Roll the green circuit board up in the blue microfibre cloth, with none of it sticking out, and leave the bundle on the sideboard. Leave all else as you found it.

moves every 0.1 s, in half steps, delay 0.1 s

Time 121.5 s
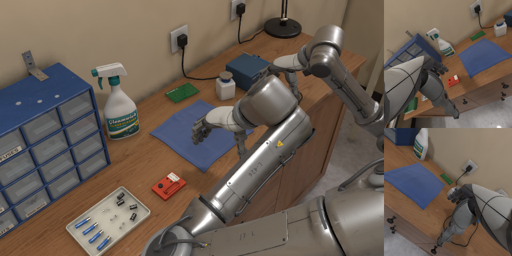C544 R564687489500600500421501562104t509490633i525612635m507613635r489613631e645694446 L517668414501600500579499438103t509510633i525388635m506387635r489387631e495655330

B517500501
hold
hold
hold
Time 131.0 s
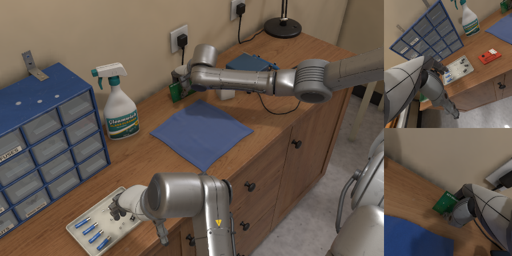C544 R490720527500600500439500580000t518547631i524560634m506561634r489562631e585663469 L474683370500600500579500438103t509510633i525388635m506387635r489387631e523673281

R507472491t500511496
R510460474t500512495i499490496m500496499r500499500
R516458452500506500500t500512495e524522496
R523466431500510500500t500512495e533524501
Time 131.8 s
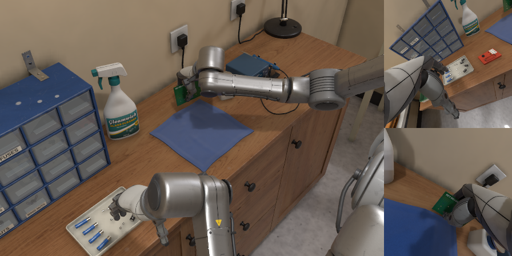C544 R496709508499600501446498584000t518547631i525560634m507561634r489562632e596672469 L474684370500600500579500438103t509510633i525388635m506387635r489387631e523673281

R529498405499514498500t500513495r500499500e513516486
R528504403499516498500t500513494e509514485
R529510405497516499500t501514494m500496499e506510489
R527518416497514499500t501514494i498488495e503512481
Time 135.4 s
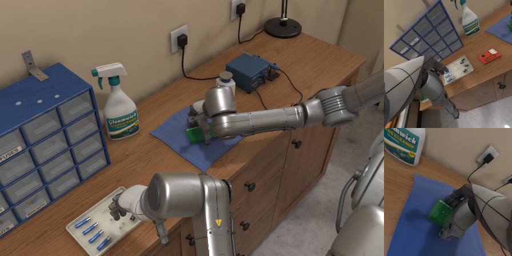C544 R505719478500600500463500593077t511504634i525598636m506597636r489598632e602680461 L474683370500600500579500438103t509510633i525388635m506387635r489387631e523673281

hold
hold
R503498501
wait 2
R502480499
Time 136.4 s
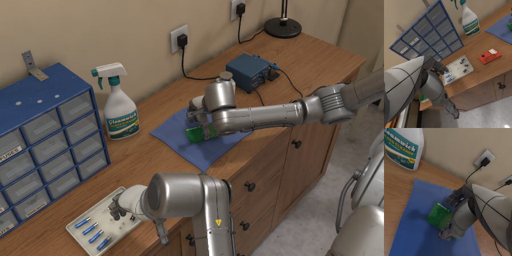C544 R504713476499600501463499593075t511505634i525597636m506595636r489597632e601679462 L474684370500600500579500438103t509510633i525388635m506387635r489387631e523673281

R505496411504496500500t502510500i500489500m500489500r500489500
R505498406504498500500t502510500i500489500m500495500r500490500
R506500408503498501500t501508500i500495500m500495500r500495500
R506506419503498501500t500503500i500496500m500496500r500497500e490508461
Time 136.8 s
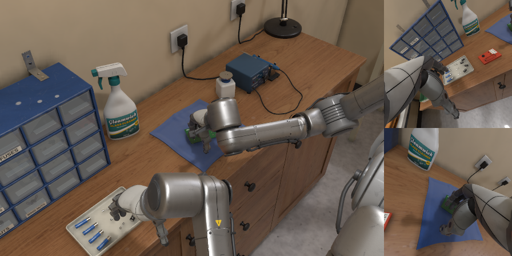C544 R505712457499600504462495592051t513517634i525583636m506583636r489584632e600683452 L474684369500600500579500438103t509510633i525388635m506387635r489387631e523673281

R505514435503498501500t500502500
R502522460t500503499i500496499m500498499
R504528483500500500500t500501500i500499500
R503518497
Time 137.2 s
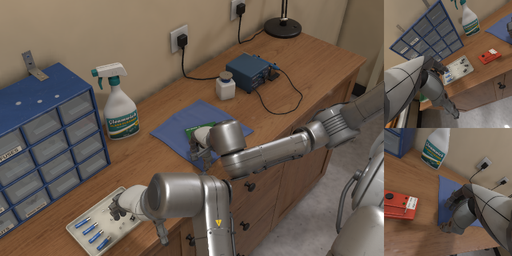C544 R506715444498600507461493592042t514521634i525579636m506579635r489581632e599684445 L474684369500600500579500438103t509510633i525388635m506387635r489387631e522673281

R502504499
Ri500501500m500500501
hold
R503500501
R502506506500498500500
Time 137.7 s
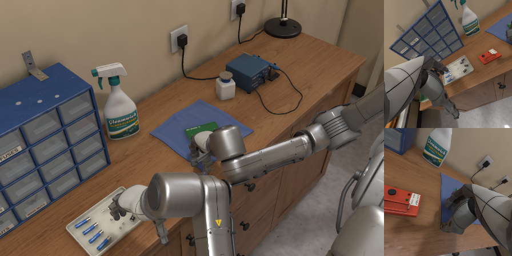C544 R506718443498600506461493592042t514521634i525580636m506579636r489581632e599685444 L474683370500600500579500438103t509510633i525388635m506387635r489387631e523673281

R503512507
R502514506
R503512501
R503512501t500501500
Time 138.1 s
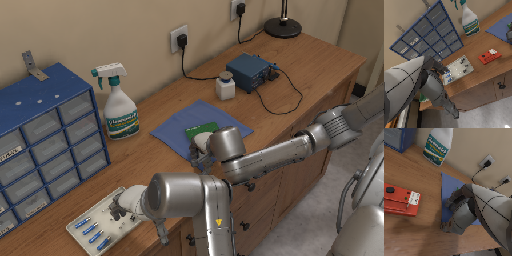C544 R506720444498600506460493591042t514521634i525580636m506579636r489581632e600685445 L474683370500600500579500438103t509510633i525388635m506387635r489387631e523673281

R503510501501500502500t500502500i500498500m500497500r500497500
R502508504t501504501i500495500m500494500r500494500
R501506506i500495500
R499506509t501505500i500494500m500494500r500494500
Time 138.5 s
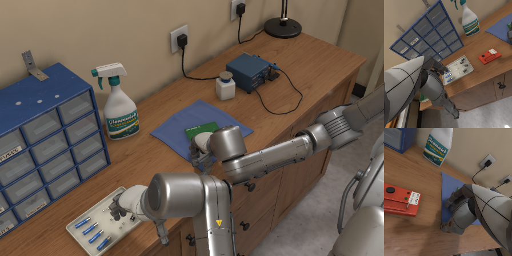C544 R505719444497600506460494591039t514521634i525577636m506576636r489577632e600685445 L474683369500600500579500438103t509510633i525388635m506387635r489387631e523673281

R499506509t501508500i500494500m500494500r500494500
R499504509i500494500m500494500r500494500
R499504509i500494500m500494500r500494500
R501504508t501509499i500494499m500494499r500494500
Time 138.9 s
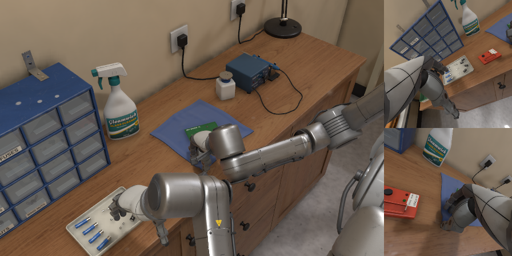C544 R505719445497600506460494591029t514524635i525570636m506569636r489570632e600685445 L474684369500600500579500438103t509510633i525388635m506387635r489387631e522673281

R501504508t502509499i500494499m500494499r500494500
R499504509i500494500m500494499r500494499
R499504507t501506500m500495500r500494499
R501504506t501505500i500496500m500495500r500494500
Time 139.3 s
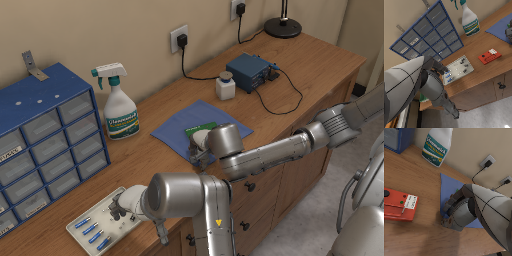C544 R504720447497600506460493591015t515531634i525563635m506562635r489562631e600685446 L474683370500600500579500438103t509510633i525388635m506387635r489387631e522673281

R501504508t501506500i500495500m500495500
R499504509t501507500i500495500m500495500r500495500
R499504509t501507500i500495500m500495500r500494500
Rt501508500i500495500m500495500r500494500
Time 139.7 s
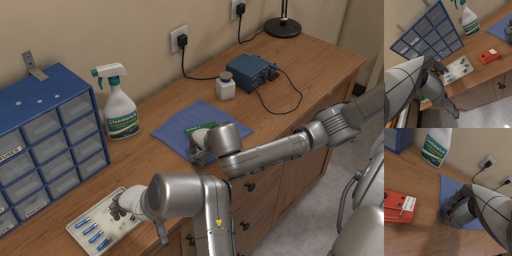C544 R504719448497600506460493591006t516535635i525557636m506557635r489556631e599684446 L474683369500600500579500438103t509510633i525388635m506387635r489387631e522673281

R502506506t502510499i500495499m500495500
Rt502511499i500495499
Rt502509498i499498499m500498499
Rt502516496i498494498m500496498
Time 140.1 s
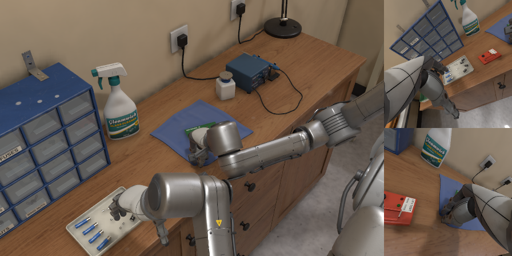C544 R503719448497600506460493591001t516536637i526554636m506554637r489551632e599684447 L474683369500600500579500438103t509510633i525388635m506387635r489387631e522673281

Rt503524492i497490496m500493496
Rt504530489i497488495m499491496
Rt504529490
R502502506499500498500t504529490
R496486517495500498500t504528490
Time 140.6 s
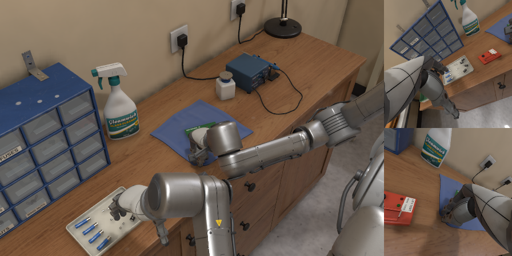C544 R503719448497600506460493591000t516538636i526552635m506553636r489551632e599684447 L474683369500600500579500438103t509510633i525388635m506387635r489387631e522673281

R489466531489500496500t504528490
R483446547483500492500t504528490
R477438558478500490500t504528490
R476448565474500490500t504528490
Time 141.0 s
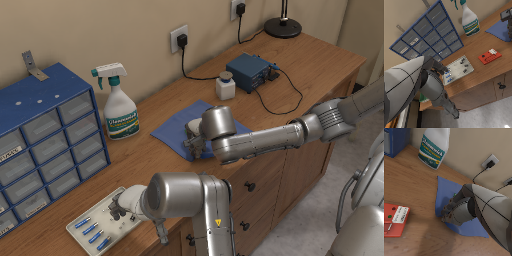C544 R501713454501600499460502592000t516538636i526553635m506553636r489551632e596681450 L474683370500600500579500438103t509510633i525388635m506387635r489387631e522673281

R473464568471500488500t504528490e455446552
R471488569470500487500t504528490e459436568
R472512571470500487500t504528490e462432569
R474532570471500488500t504528490e464430557
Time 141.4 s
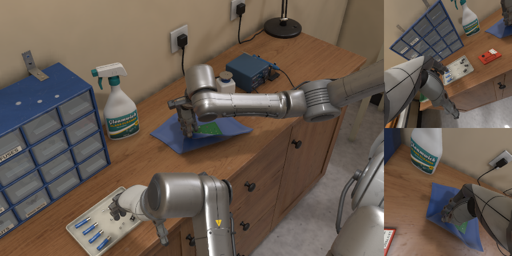C544 R495706467510597478461524589000t516539636i526553635m506553636r489551632e587670460 L474683370500600500579500438103t509510633i525388635m506387635r489387631e523673281

R476540565472500490500t504528490e459434537
R485538550477502492500t504528490
R492530532485502496500t504528490
R497516514t504528490
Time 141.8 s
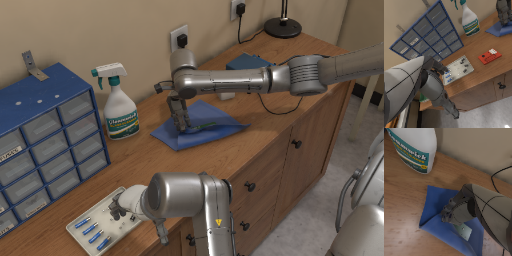C544 R490714480519589458465546581000t516539636i526552635m506552636r489551632e578657468 L474684370500600500579500438103t509510633i525388635m506387635r489387631e523673281

Rt504528489
R504500500501500502500t504528489
Rt504528489
Rt504528490
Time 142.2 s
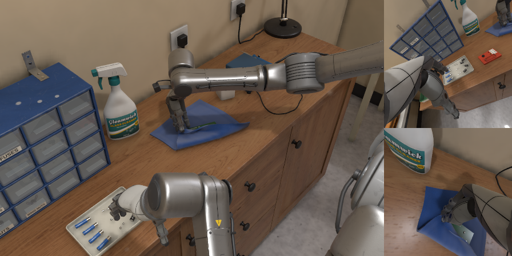C544 R489716481520587456465548580000t516539636i526552635m506552636r489551632e577656468 L474683369500600500579500438103t509510633i525388635m506387635r489387631e523673281

Rt504528490
Rt503526491i496490496m500494497r500502500
R502496499503500501500t501512495i499504501m501505499r500511501
R504494498505500502500t498492498i500518501m501517500r500521501
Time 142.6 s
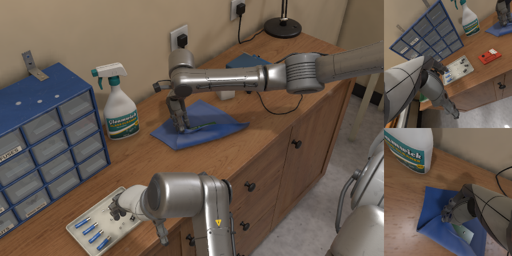C544 R489716482519588456465548580000t516539636i525553635m506553636r489552632e577656468 L474684370500600500579500438103t509510633i525388635m506387635r489387631e523673281

R504492498508500503500t497482499i501526501m501528502r500524501
R504492500508500503500t497479499i499522499m500523500r500515499
R504492500508500503500t498487499i500514498m500512499r500509499
R503488501509500505500t499497499i500504499r500505499
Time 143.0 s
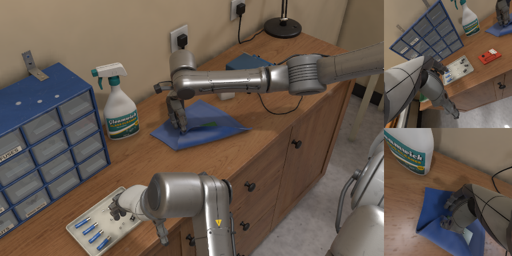C544 R489715482518590461464543583040t514523634i525578636m507579636r489576632e578657468 L474683370500600500579500438103t509510633i525388635m506387635r489387631e523673281

R500482504511500506500
R500478511513502505500
R503478516514502507500
R509482527514502507500
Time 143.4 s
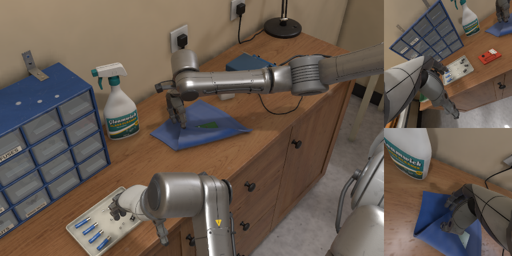C544 R488712483514594469463534587042t514522634i525580635m507580635r489580631e580659469 L474683370500600500579500438103t509510633i525388635m506387635r489387631e523673281

R522490545514500507500
R537496565514500507500
R547502578516500506500
R551504583516500506500e553506542
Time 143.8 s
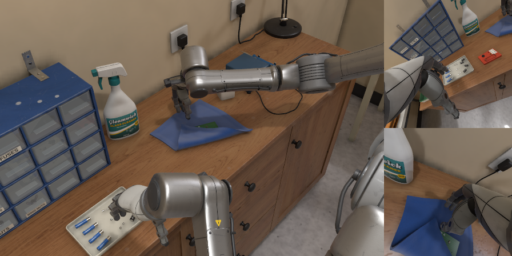C544 R493710495508598480462522590042t514522634i525580635m507580635r489580631e587661474 L474684370500600500579500438103t509510633i525388635m506387635r489387631e523673281

R552504585516500506500
R548508582516500506500
R544514572514500507500
R535520557511500506500
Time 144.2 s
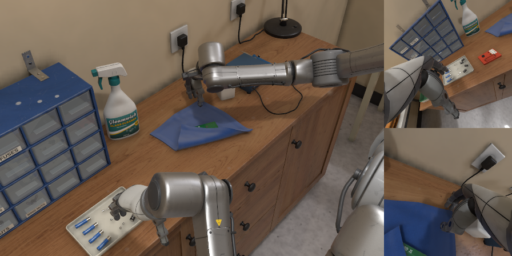C544 R503712513504600491461510592042t514522634i525580635m507580635r489580631e599662482 L474683370500600500579500438103t509510633i525388635m506387635r489387631e523673281

R522528532
R510526513
R503514501
R502504499
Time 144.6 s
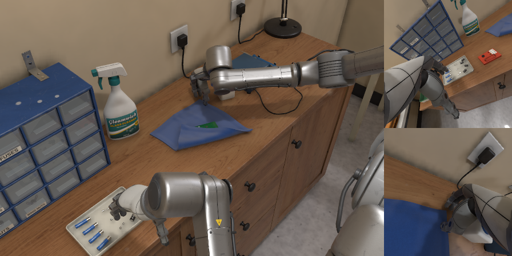C544 R506717520502600495461506592042t514522634i525580635m507580635r489580631e604664484 L474683370500600500579500438103t509510633i525388635m506387635r489387631e523673281

hold
hold
R504500500
R504508500
R505514502502502499500
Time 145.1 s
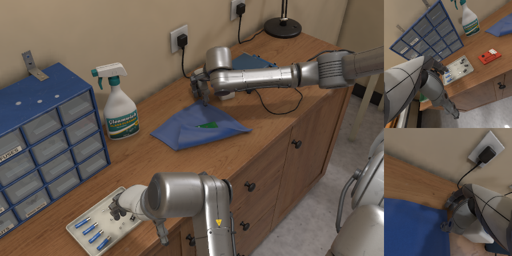C544 R507718520502600495461506592042t514522634i525580635m507580635r489580631e604665484 L474683370500600500579500438103t509510633i525388635m506387635r489387631e523673281

R503516501
R502514499
R504516498498500501500
R504514498t500503500i500498500m500498500r500497500
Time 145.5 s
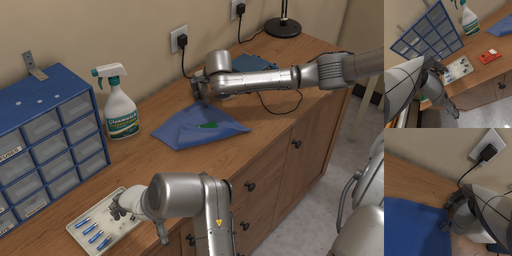C544 R507720520502600496462504592041t514522634i525579635m507580635r489580631e604665483 L474683369500600500579500438103t509510633i525388635m506387635r489387631e523673281

R505512496t501505500i500496500m500496500r500495500
R506510493r500495500
R507510491t501505500m500496500r500495500
R506510489i500496500m500496500r500495500
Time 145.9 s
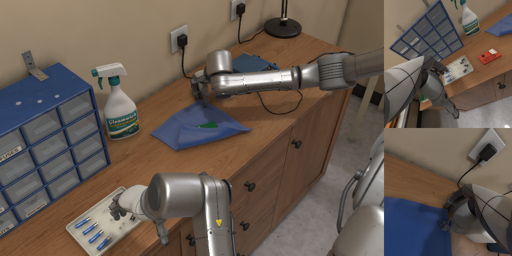C544 R507720520501600496462504592037t514524634i525579635m507576635r489576631e604666483 L474684370500600500579500438103t509510633i525388635m506387635r489387631e523673281

R506508489t501504500m500496500r500495500
R506508489i500495500m500496500r500495500
R507508491t500503500m500496500r500495500
R507508491t500503500m500496500r500495500
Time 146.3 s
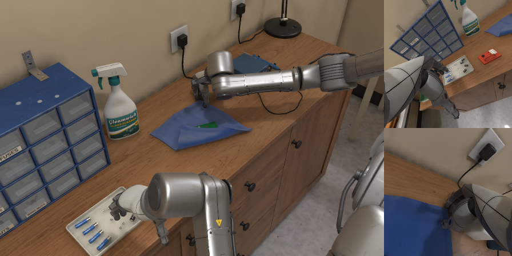C544 R507720519501600496462504592030t515529634i525579636m507572635r489570631e605666482 L474683370500600500579500438103t509510633i525388635m506387635r489387631e523673281

R507508491i500494500m500496501r500495500
R507508491t500502501m500496501r500495500
R507508491t500502501i499494500m500495500r500495500
R507508491t500503500i499493499m500494499r500495500
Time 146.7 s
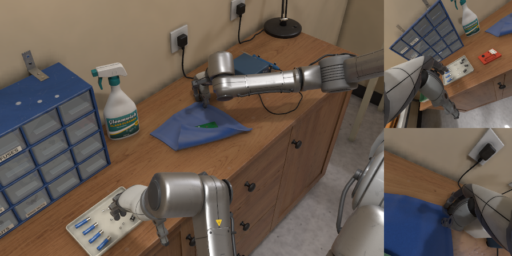C544 R508720517501600496462504592023t516533634i526577636m506567636r489564632e606667482 L474683370500600500579500438103t509510633i525388635m506387635r489387631e523673281

R509508490t501504500i499493499m500494499r500494500
R507508491t501504500i500493499m500495500r500494500
R505508491i500495500m500496500r500494500
Rt500503500i500496500m500495500r500495500
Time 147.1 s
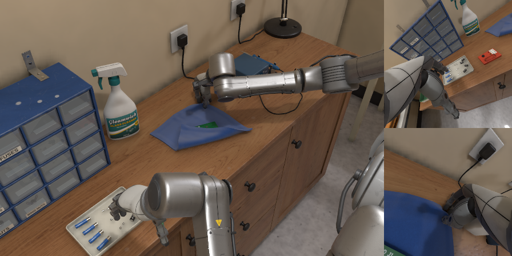C544 R509720516501600496462504592011t517538634i525570635m507560635r489557632e606668482 L474683369500600500579500438103t509510633i525388635m506387635r489387631e523673281

Rt500502501i500496501m500494500
Rt500503501i500495500m500494500
Rt501504500i500494500m500493499
Rt501506499i500492499
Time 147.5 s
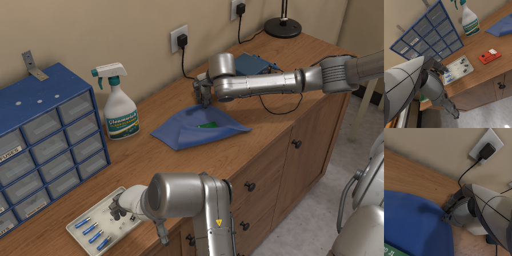C544 R509720516502600496462504592006t517540635i525567636m507557637r489552632e606668482 L474683369500600500579500438103t509510633i525388635m506387635r489387631e523673281

Rt500502499i500493499m500497498
Ri500492499
Ri499493499
Ri499493500
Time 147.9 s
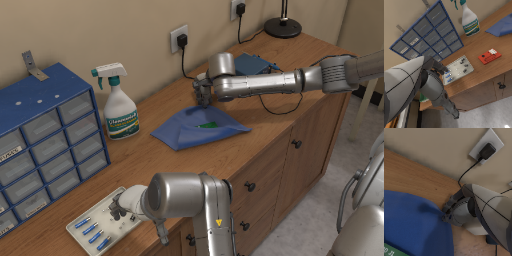C544 R509720516502600496462505592003t517540635i526561636m507557637r489552632e606667482 L474683370500600500579500438103t509510633i525388635m506387635r489387631e523673281

Ri499492499
Ri499492498
Rt501508498m499495498
Rt502516495i497492496m499493497
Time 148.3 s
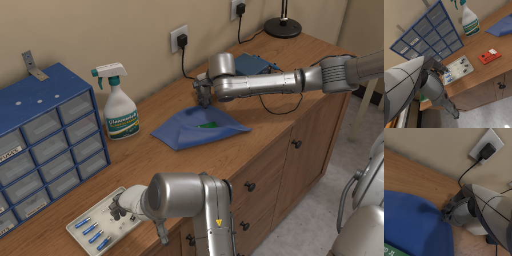C544 R509720516502600496462505592000t517540635i526556636m507557636r489552632e606668482 L474683370500600500579500438103t509510633i525388635m506387635r489387631e523673281

Rt502518494i497492496
R504504498t500509497i499500499m500501499r500508501
R503500501t498492499i500515500m500511500r500521502
R500496504t497482499i501522500m500520500r500524501
R501494506t497480499i500522499m500517499r500522500
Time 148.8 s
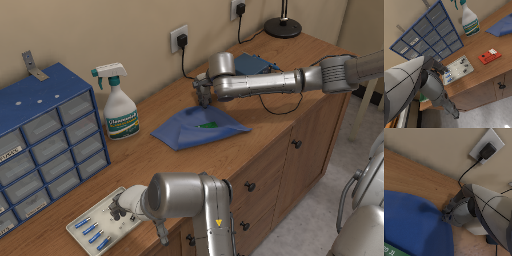C544 R509720516502600495462505592002t517540634i525557637m507559636r489560633e606667482 L474684370500600500579500438103t509510633i525388635m506387635r489387631e523673281

R500494504t497483500i500516499m500513499r500510498
R500496504t499494500i500506499m500507499r500504498
R500496504t500500501m500504500
R501498506t500502500
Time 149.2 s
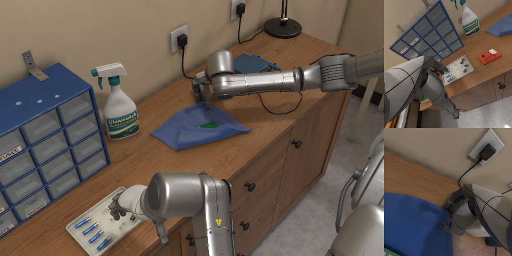C544 R508719517502600495462505592044t513519634i525580635m507578635r489580632e606667482 L474683370500600500579500438103t509510633i525388635m506387635r489387631e523673281

R501498506t500502500
R500498504
R500498504
R500498504
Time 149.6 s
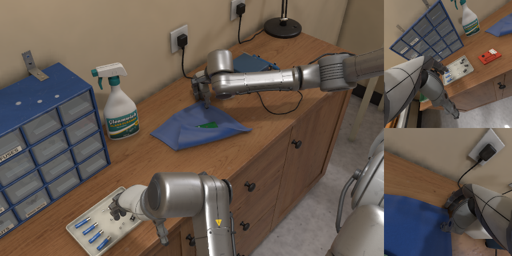C544 R508719518502600495462505592042t514522634i525580635m507580635r489580631e605666482 L474683370500600500579500438103t509510633i525388635m506387635r489387631e523673281

R498498505
R500498504
hold
R503498501
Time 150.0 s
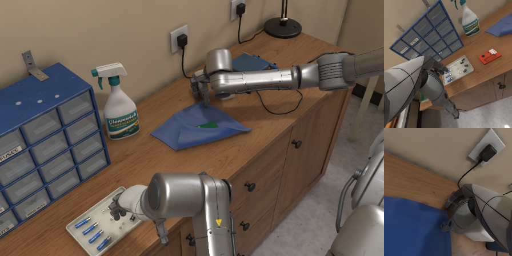C544 R507719519502600495462505592042t514522634i525580635m507580635r489580631e604666483 L474683370500600500579500438103t509510633i525388635m506387635r489387631e523673281

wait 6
R504498498
R508502499503504501500
R511506500505508502500
R509510501
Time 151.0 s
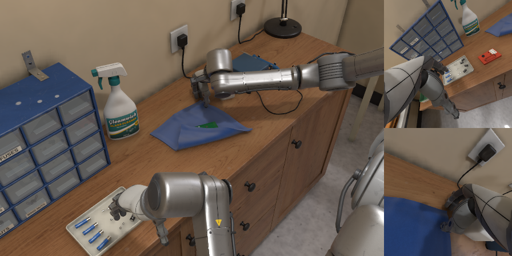C544 R507719519502600496463504593042t514522634i525580635m507580635r489580631e605666482 L474683370500600500579500438103t509510633i525388635m506387635r489387631e523673281

R504512500
R504514500
Rt500502500i500499500m500498500r500498500
R506512498t501504500i500496500m500496500r500495500
